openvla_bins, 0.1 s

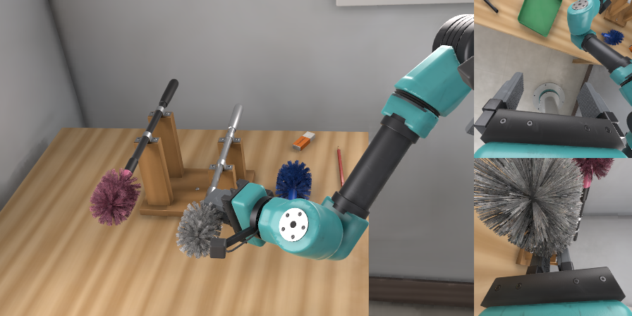R -35 79 1020, -74 -15 65, -30 -79 -53, 15. L 300 -3 690, -35 70 62, 6 -64 76, 94. Camera 1575, -10 -80 -59

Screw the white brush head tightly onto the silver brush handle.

128 128 128 128 130 126 80 128 128 128 128 128 128 255
